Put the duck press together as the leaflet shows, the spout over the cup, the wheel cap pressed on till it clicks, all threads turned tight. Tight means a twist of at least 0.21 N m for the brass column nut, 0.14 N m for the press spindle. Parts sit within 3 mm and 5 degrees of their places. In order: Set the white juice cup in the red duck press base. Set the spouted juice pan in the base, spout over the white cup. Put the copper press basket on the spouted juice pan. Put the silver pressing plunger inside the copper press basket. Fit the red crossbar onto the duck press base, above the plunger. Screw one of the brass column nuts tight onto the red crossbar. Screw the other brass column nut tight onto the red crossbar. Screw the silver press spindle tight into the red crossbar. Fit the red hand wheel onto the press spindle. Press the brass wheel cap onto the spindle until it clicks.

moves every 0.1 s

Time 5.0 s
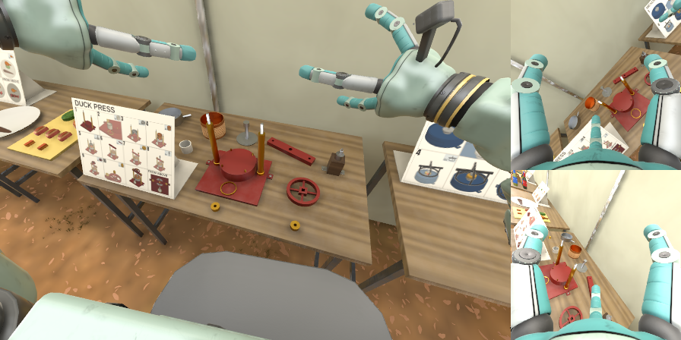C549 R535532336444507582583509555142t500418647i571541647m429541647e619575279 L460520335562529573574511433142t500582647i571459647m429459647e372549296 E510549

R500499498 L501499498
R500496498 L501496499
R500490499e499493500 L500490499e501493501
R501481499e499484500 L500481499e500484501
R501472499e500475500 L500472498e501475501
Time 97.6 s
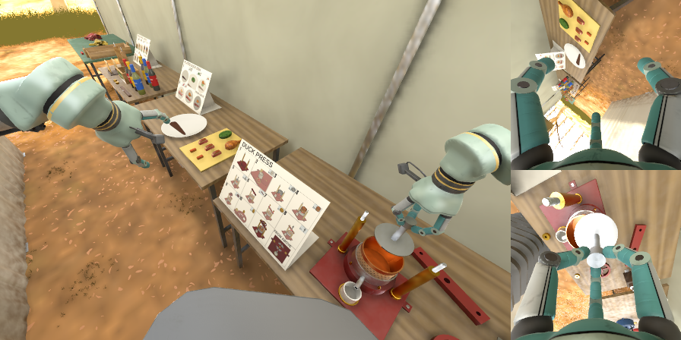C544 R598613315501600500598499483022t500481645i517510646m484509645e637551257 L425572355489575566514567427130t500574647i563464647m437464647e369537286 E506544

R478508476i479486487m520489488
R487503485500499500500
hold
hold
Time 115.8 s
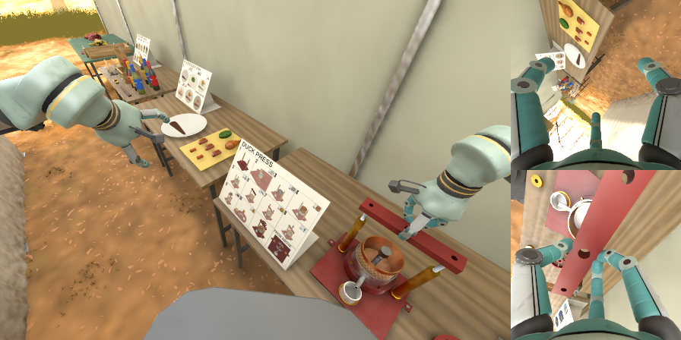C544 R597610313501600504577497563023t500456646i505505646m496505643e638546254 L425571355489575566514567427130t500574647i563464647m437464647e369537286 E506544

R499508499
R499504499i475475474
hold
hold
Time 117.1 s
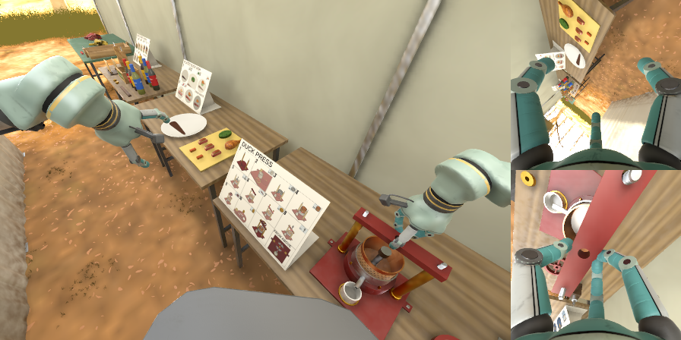C544 R597623313501600504577497563023t500455646i505505646m496505643e638551255 L425571355489575566514567427130t500574647i563464647m437464647e369537286 E506544

hold
hold
R499499499500500499500t500524494i479484483m519487484
Rt500508499i493493496m507495496
R499498499t500499500i501500500m499500500
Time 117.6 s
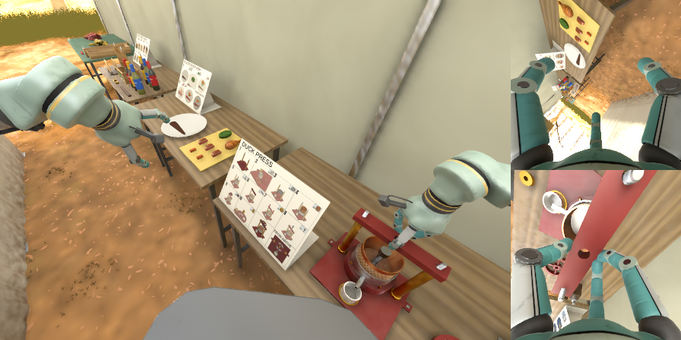C544 R597623313502600504577496563024t500455646i506505647m495506644e638551255 L425571355489575566514567427130t500574647i563464647m437464647e369537286 E506544

Rt500498500i502500500m498501500
Rt500497500i503501499m498501499
Rt500496500i503501499m497501499
R499499498t500488500i519509499m479510501
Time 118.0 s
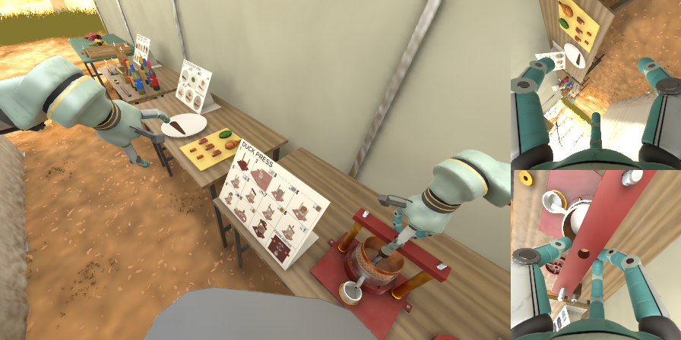C544 R597623313502600504577496563031t500451646i508507647m493507644e638551256 L425571355489575566514567427130t500574647i563464647m437464647e369537286 E506544

Rt500482500i533517498m462519501
Rt500483500i535519499m466517502
Rt500492500i524513500m478511501
Rt500501500i511506500
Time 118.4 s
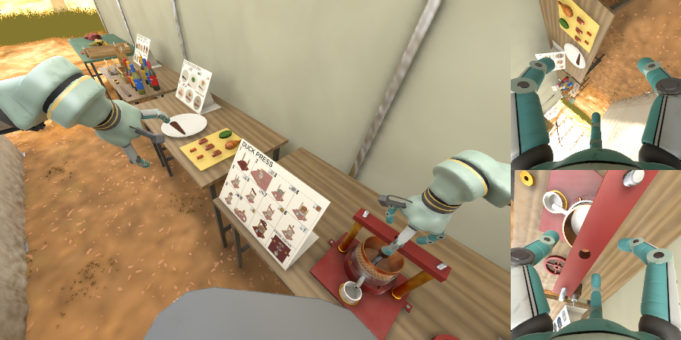C544 R597623313502600504577496563093t500433646i542525646m458524646e638551256 L425571355489575566514567427130t500574647i563464647m437464647e369537286 E506544

Rt500505500
Rt500506500
Rt500506500
Rt500507500
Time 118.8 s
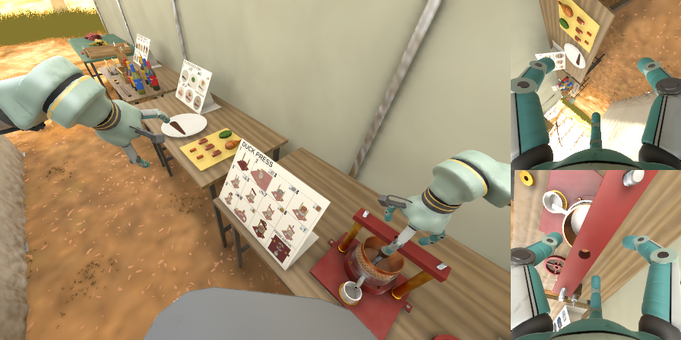C544 R597623313502600504577496563093t500439646i545526646m455526646e638551256 L425571355489575566514567427130t500574647i563464647m437464647e369537286 E506544

Rt500507500
Rt500507500
Rt500504500
hold
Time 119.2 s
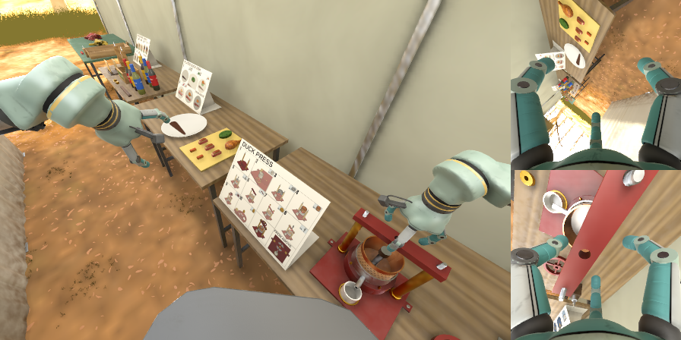C544 R597623313502600504577496563088t500448646i545526646m455526646e638551256 L425571355489575566514567427130t500574647i563464647m437464647e369537286 E506544

hold
hold
hold
R500499499
R501499499
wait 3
R500490499
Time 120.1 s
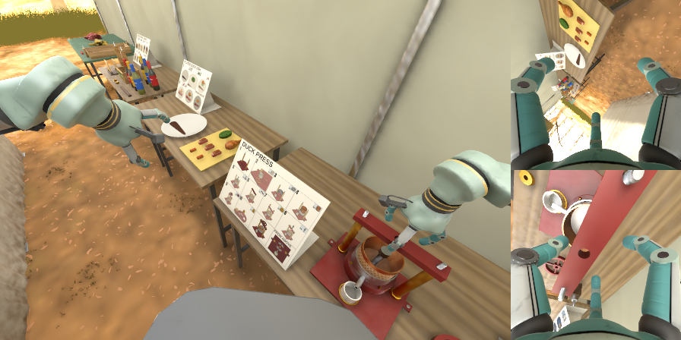C544 R597623313502600504577496563088t500448646i545526646m455526646e638551255 L425571355489575566514567427130t500574647i563464647m437464647e369537286 E506544

R499479499t500504500i496498500m504498500
R497466500t500512500i489494500m511494500
R492459500500499500500t500512500
R477463502500497500500t500512500i490494500m510494500
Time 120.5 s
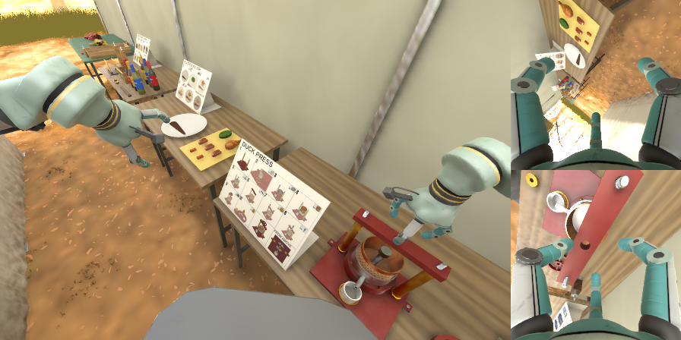C544 R597614313502600504577496563070t500457647i537522646m463521647e638548255 L425571355489575566514567427130t500574647i563464647m437464647e369537286 E506544

R460472505500495500500t500501500i499499500m501499500
R446481507499494500500t500508499i490494498m510494498
R441485508499494500500t500503500i498498500m503498500
R442487508499494500500t500505500i496498500m504498500
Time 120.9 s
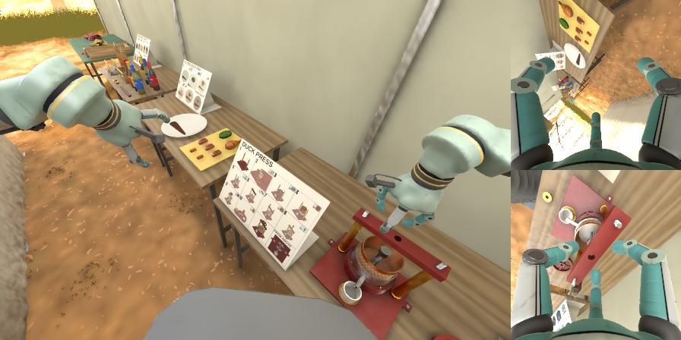C544 R581606316501600503573497568053t500465646i530517646m471517646e633544267 L425571355489575566514567427130t500574647i563464647m437464647e369537286 E506544

R448489507500494500500t500505499i494496499m506496499
R458491505500495501500t500515495i481489493m519489493
R469493503500496501500t500503500i497498500m503498500
R482496501t500496502i505503502m495503502
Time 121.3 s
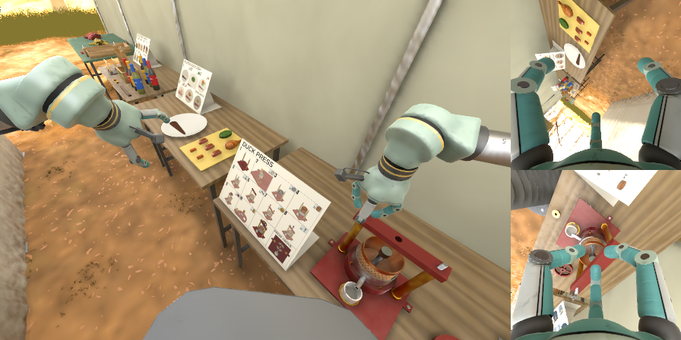C544 R566603318501600503569497573029t500475644i519511643m482510643e625542279 L425571355489575566514567427130t500574647i563464647m437464647e370537286 E506544

Rt500492503
hold
hold
hold
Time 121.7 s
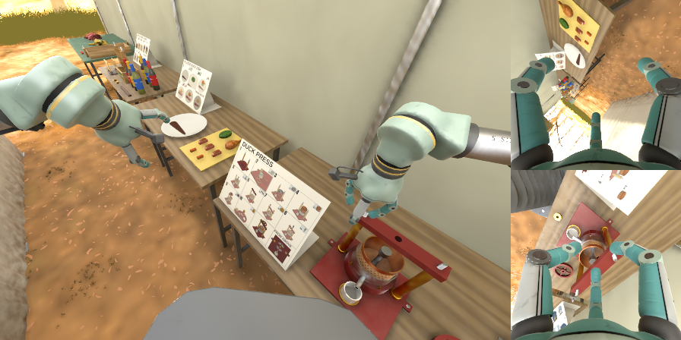C544 R563603319501600503568497573049t500467647i528516646m472516646e623542281 L425571355489575566514567427130t500574647i563464647m437464647e369537286 E506544

hold
hold
B497498497
B486493487
B472486473
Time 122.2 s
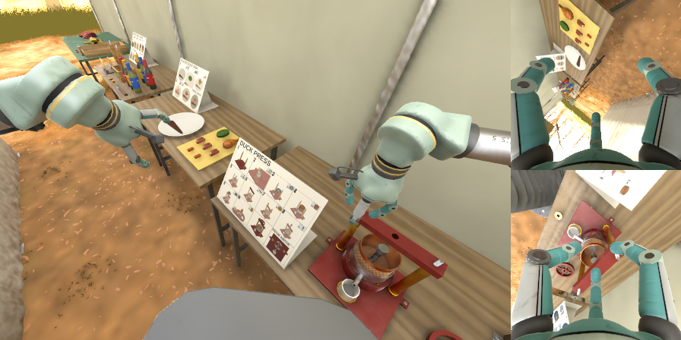C545 R564603318501600502568498573049t500467647i528516646m472516646e624541281 L426572354490575565515566426130t500574647i563464647m437464647e370537283 E506544

B458480459
B449476451
B445475448
B448476451
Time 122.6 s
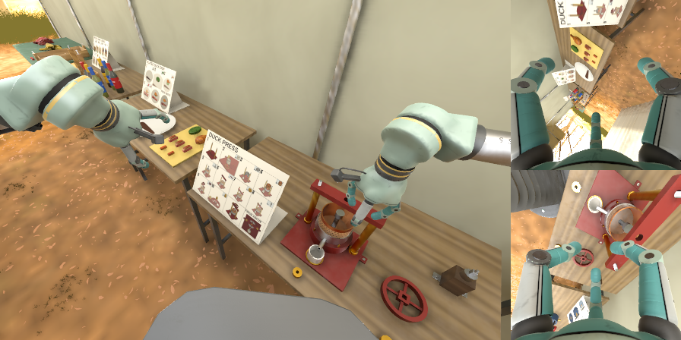C544 R564602318500600503568497573049t500467647i528516646m472516646e621542285 L426570354489574566514567427130t500574647i563464647m437464647e366537287 E506544

B457479458
B470485470
B485493485
hold
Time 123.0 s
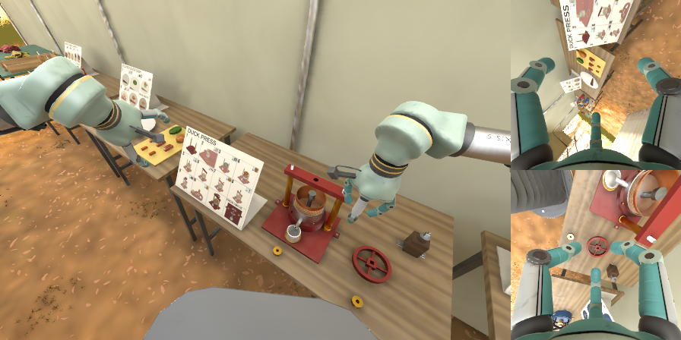C544 R562603320500600503568497573049t500467647i528516646m472516646e621542285 L424571357489574566514567427130t500574647i563464647m437464647e368538289 E506544

hold
hold
hold
hold
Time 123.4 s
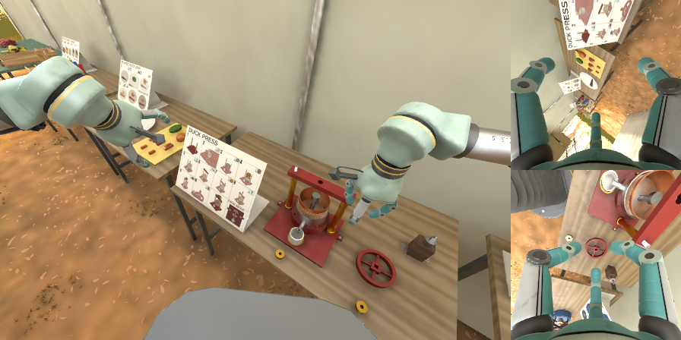C545 R564603318501600502568498573049t500467647i528516646m472516647e624542279 L426572355489575565514566426130t500574647i563464647m437464647e370537285 E506544

hold
hold
hold
hold
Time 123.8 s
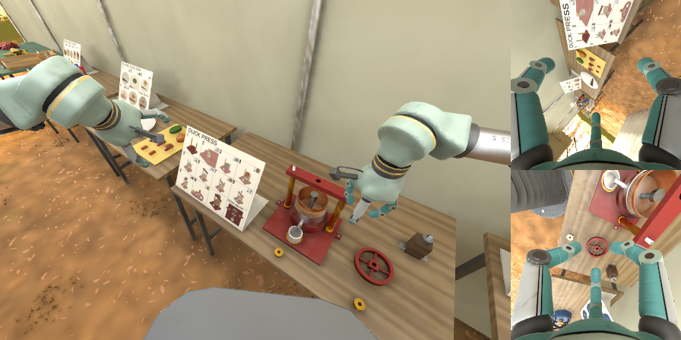C544 R563603319501600503568497573049t500467647i528516646m472516647e623542281 L425571355489575566514567427130t500574647i563464647m437464647e369537287 E506544

hold
hold
hold
R492502498504499501500
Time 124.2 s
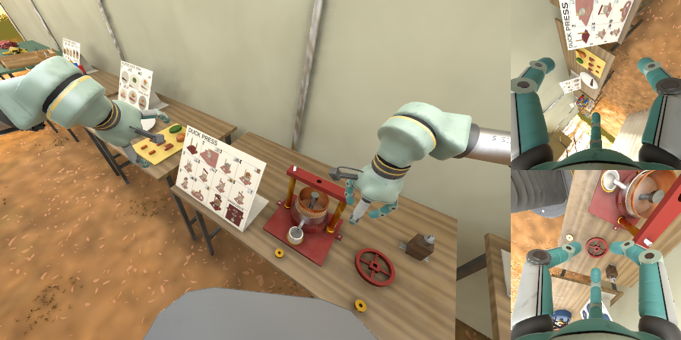C544 R564603318501600503568497573049t500467647i528516646m472516647e624542281 L425571355489575566514567427130t500574647i563464647m437464647e369537286 E506544

R482507500508498501500 L501498498
R467514503512497501500
R458520505516496502500
R451527505517495502500
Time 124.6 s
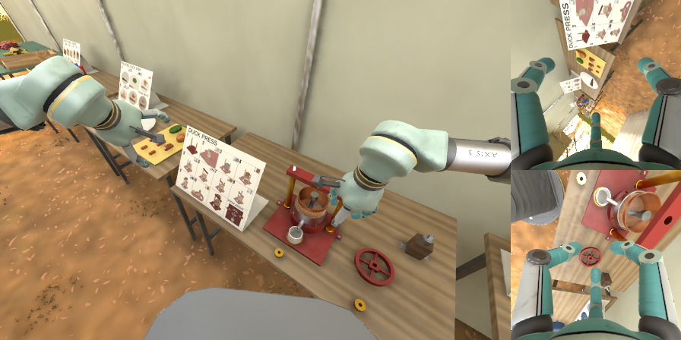C544 R552608321499598517566487574049t500467647i529516646m472516647e620545286 L425571355489575566514567427130t500574647i563464647m437464647e369537286 E506544

R450534505516495502500
R452541504512494502500
R457547504508494502500
R463552503503494502500
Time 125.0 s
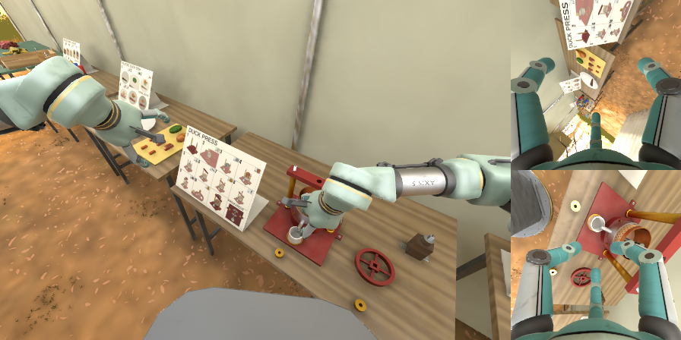C544 R536622323496595530561478576049t500467647i529516646m472516647e609555296 L426571355489575566514567427130t500574647i563464647m437464647e370537286 E506544

R468555503500495501500
R472558504495495500500
R474558504491494498500
R477557504485494497500
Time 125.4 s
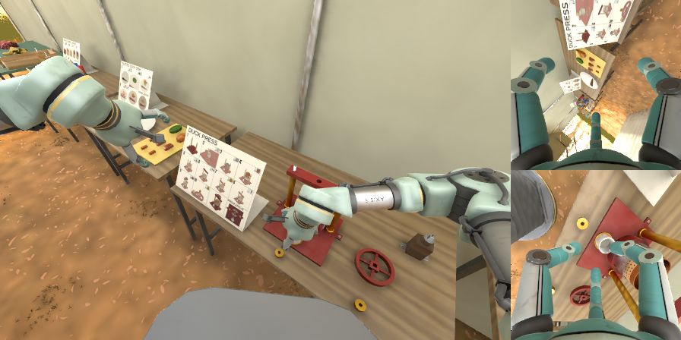C544 R526643325495597523556483581049t500467647i529516646m472516647e598568301 L426571355489575566514567427130t500574647i563464647m437464647e370537286 E506544

R480555503482495496500e463533510
R484552503482496496500e465532507
R488548502485497496500
R493539501491498497500
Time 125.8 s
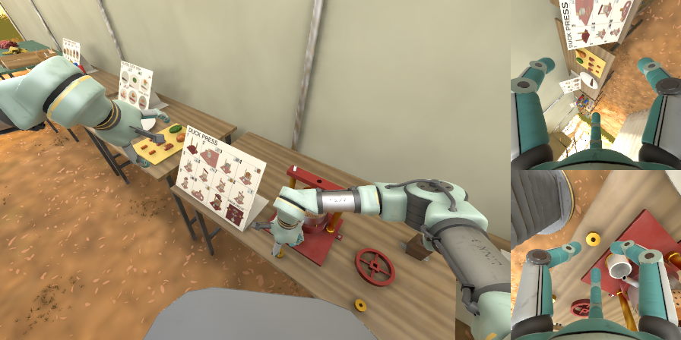C544 R521661325499600503551498586049t500467647i529516646m472516647e587579304 L426571355489575566514567427130t500574647i563464647m437464647e370537286 E506544

R498530499495499499500
R500517499
hold
hold
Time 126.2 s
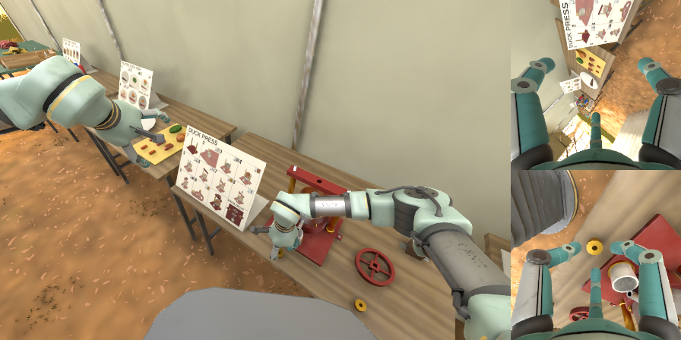C544 R520667325500600500551500586049t500467647i529516646m472516647e583584304 L426571355489575566514567427130t500574647i563464647m437464647e370537286 E506544

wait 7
R502499499
hold
hold
hold
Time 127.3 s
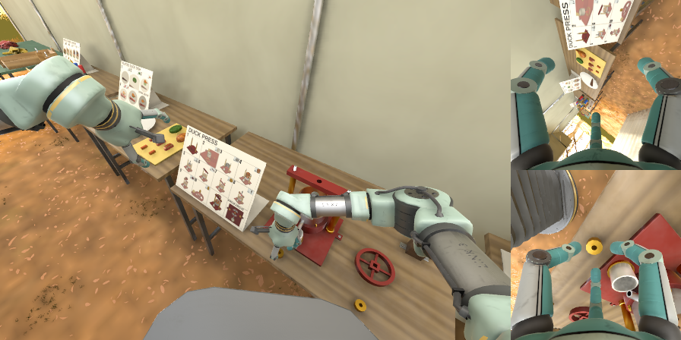C544 R520667326500600500551500586049t500467647i529516646m472516647e583584304 L426571355489575566514567427130t500574647i563464647m437464647e370537286 E506544

R502507497
R503516496
R503524495
R502524496
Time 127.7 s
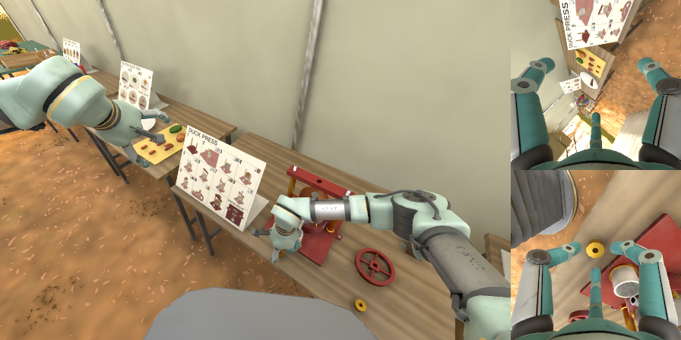C544 R521672325500600500551500586049t500467647i529516646m472516647e583587303 L426571355489575566514567427130t500574647i563464647m437464647e370537286 E506544

R501516498
hold
hold
Rt500504500i497498500m504498500
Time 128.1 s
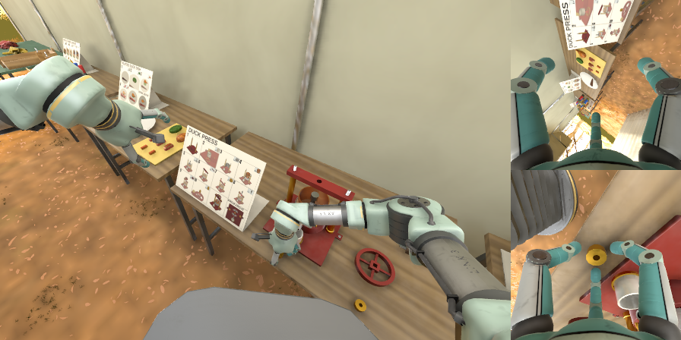C544 R521676325500600500551500586049t500467647i529516646m472516647e582589302 L426571355489575566514567427130t500574647i563464647m437464647e370537286 E506544

Rt500512500i490494500m510494500
Rt500512500m510494500
R501499499t500511500i490494500m509495500
Rt500504498i495497498m505497498
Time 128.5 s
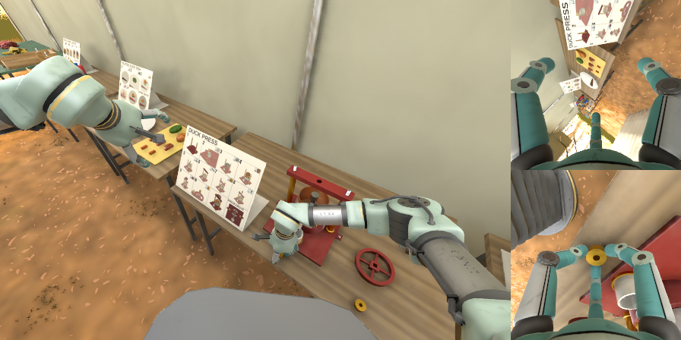C544 R521676325500600500551500586028t500479647i520511647m481511647e582589302 L426571355489575566514567427130t500574647i563464647m437464647e370537286 E506544

Rt500507496i490494495m510494495
Rt500512494i485491491m516491491
Ri485491492
Rt500512495
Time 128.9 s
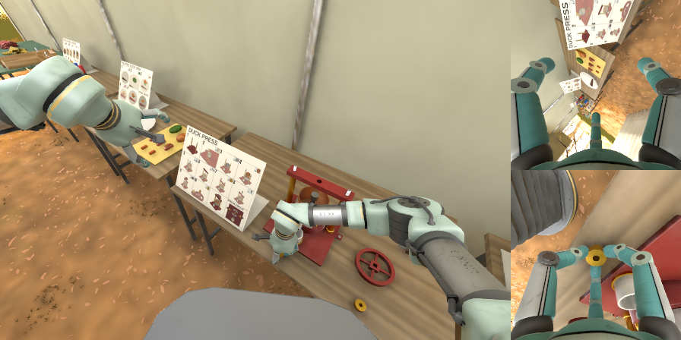C544 R521676325500600500551500586025t500480646i519511646m483510646e582589302 L426571355489575566514567427130t500574647i563464647m437464647e370537286 E506544

Ri485491492
hold
Rt500513495i484491492m515491492
Rt500513494i484490491m516491491
hold
R501497499
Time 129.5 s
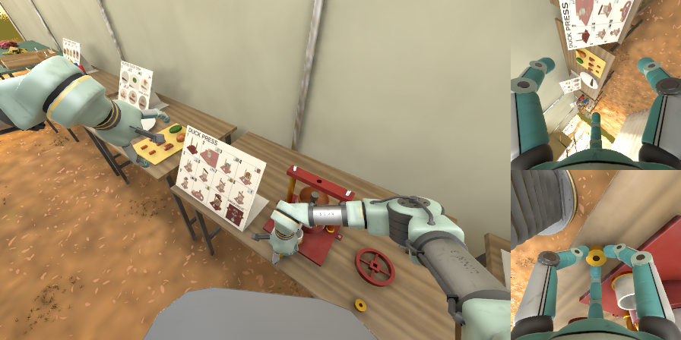C544 R521676325500600500551500586025t500480646i519511646m483510645e582589302 L426571355489575566514567427130t500574647i563464647m437464647e370537286 E506544

R501488499
R501477500
R502464505
R504456512500500499500
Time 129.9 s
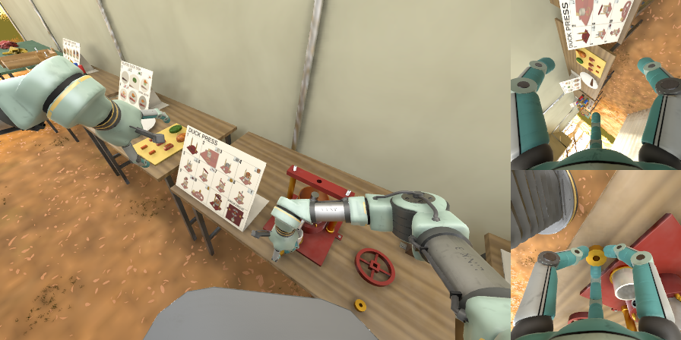C544 R521671325500600500551500586025t500480646i519511646m483510645e583586303 L426571355489575566514567427130t500574647i563464647m437464647e370537286 E506544

R507450523
R510449532e503467510
R511449537500500500500
R511450539
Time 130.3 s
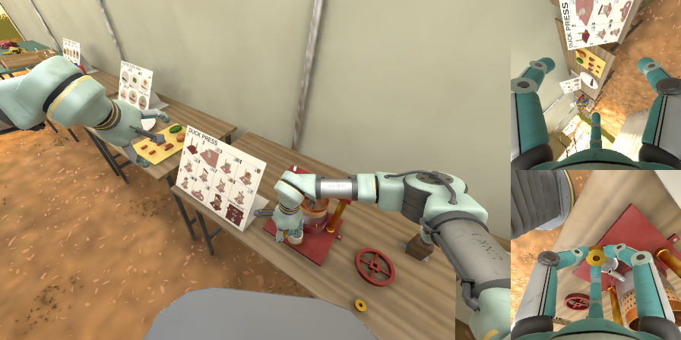C544 R524654335500600500551500586025t500480646i519511646m483510645e585574306 L426571355489575566514567427130t500574647i563464647m437464647e370537286 E506544

R511449538
R511448537
R509445533
R509443530
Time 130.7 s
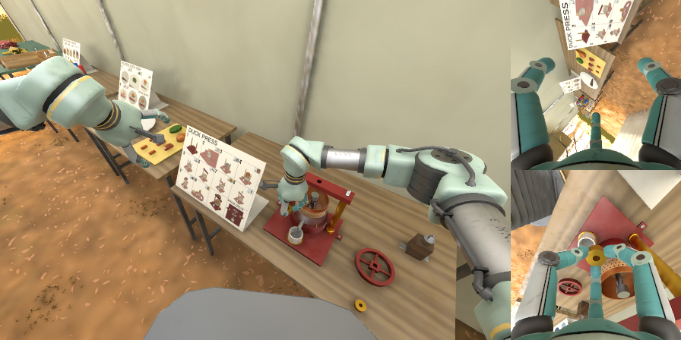C544 R527637348500600500550500586025t500480646i519511646m483510645e584562309 L426571355489575566514567427130t500574647i563464647m437464647e370537286 E506544

R508441527
R508441526
R509444530
R510450535
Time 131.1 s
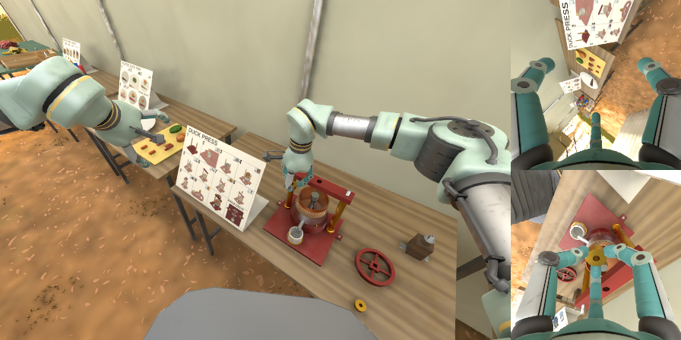C544 R530617358500600500550500586025t500480646i519511646m483510645e582548311 L426571355489575566514567427130t500574647i563464647m437464647e370537286 E506544

R512460541
R512470542
R511479536
R508486527
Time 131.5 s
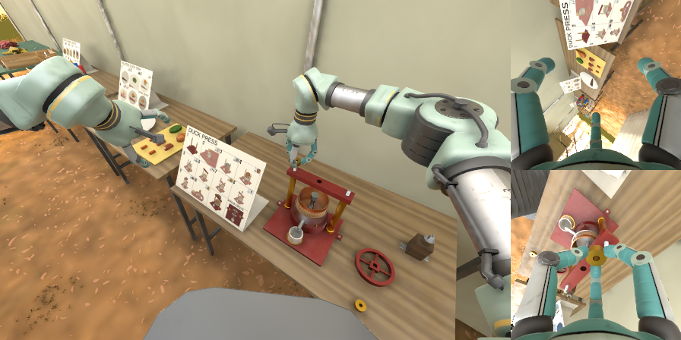C544 R533606372500600500550500586025t500480646i519511646m483510645e572541313 L426571355489575566514567427130t500574647i563464647m437464647e370537286 E506544

R506491514
hold
hold
R501499498t500513494i484489491
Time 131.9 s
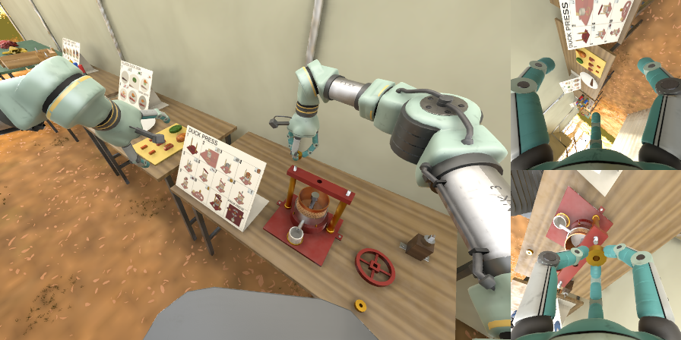C544 R535604376500600500550500586025t500480646i519511646m483510645e569541313 L426571355489575566514567427130t500574647i563464647m437464647e370537286 E506544

R501499498
hold
hold
hold
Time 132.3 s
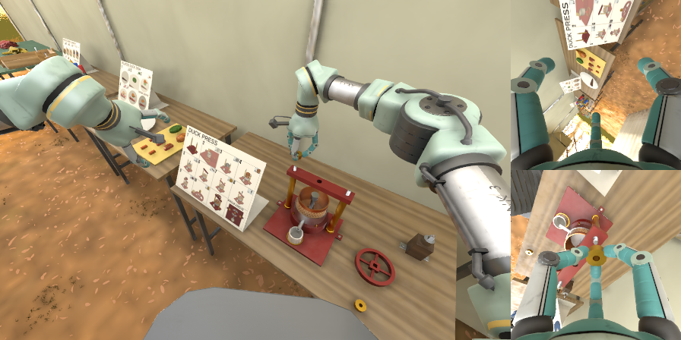C544 R535604376500600500550500586025t500480646i519510646m483510645e568541313 L426571355489575566514567427130t500574647i563464647m437464647e370537286 E506544

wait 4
R501499497
Rm515490492
hold
hold
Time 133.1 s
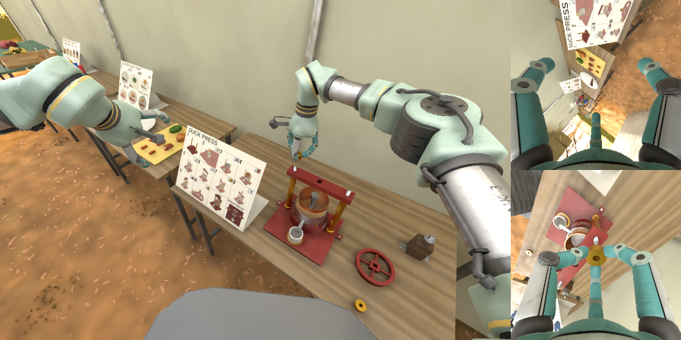C544 R535604376500600500550500586025t500480646i519510646m483509645e569541313 L426571355489575566514567427130t500574647i563464647m437464647e370537286 E506544

R501507497
R501515497
R502521497
R502520498
